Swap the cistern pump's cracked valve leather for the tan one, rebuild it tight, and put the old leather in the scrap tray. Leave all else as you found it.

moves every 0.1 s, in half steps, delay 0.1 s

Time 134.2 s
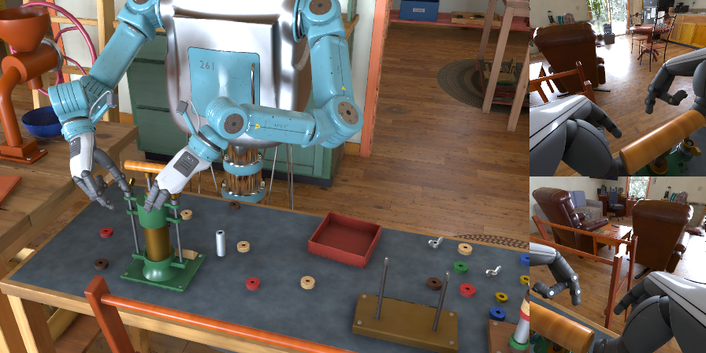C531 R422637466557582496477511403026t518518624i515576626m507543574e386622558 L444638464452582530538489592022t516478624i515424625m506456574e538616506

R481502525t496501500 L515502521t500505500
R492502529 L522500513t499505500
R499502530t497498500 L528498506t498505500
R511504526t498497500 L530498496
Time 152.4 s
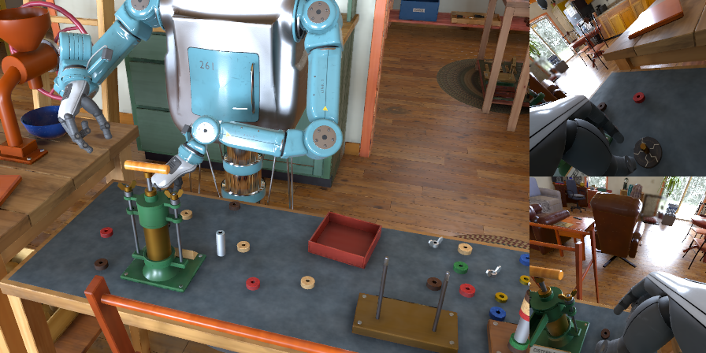C531 R405625503550585484450513414027t515518624i515576626m507543574e368625585 L435676518489598513576500565012t515473625i515434625m506456574e533637526

L495500503
hold
L500500500
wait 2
L496512500
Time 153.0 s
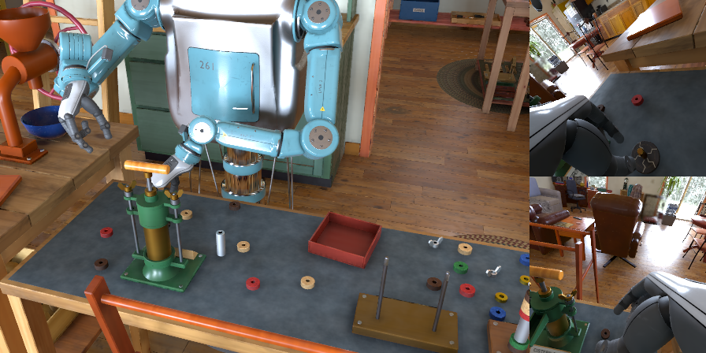C531 R405625503550585484450513414027t515518624i515576626m507543574e368625585 L434677518489598513576500565012t515473625i515434625m506456574e531638527

L492524502
L487538505500498500500
L486546503
L487544502
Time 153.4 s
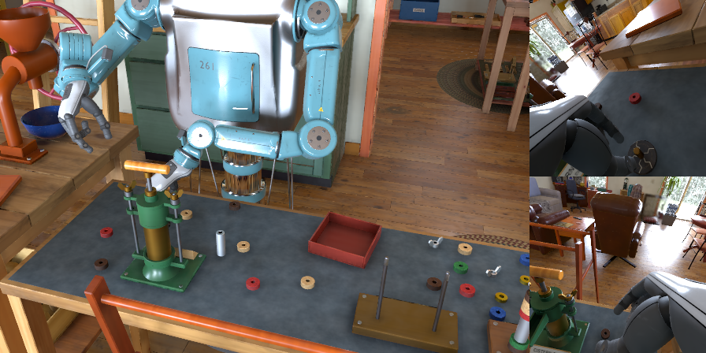C531 R405625503550585484450513414027t515518624i515576626m507543574e368625585 L432681519489598513575500566012t515473625i515434625m506456574e530639529

L494536501
L498526501
L500518500
hold
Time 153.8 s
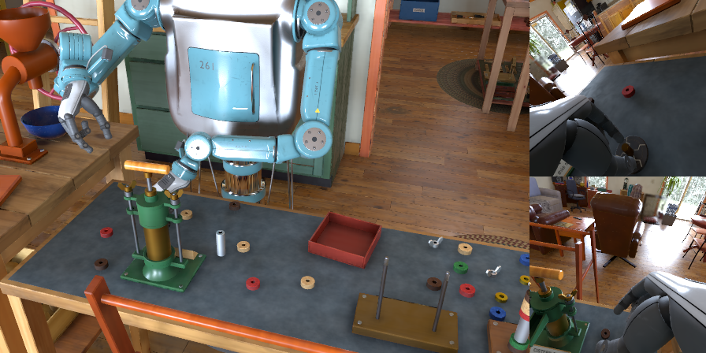C531 R405625503550585484450513414027t515518624i515576626m507543574e368625585 L431689519489598513575500566012t515473625i515434625m506456574e528640532

hold
L500500500
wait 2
Lt500494500i500505500
hold
Lt500494500i500506500
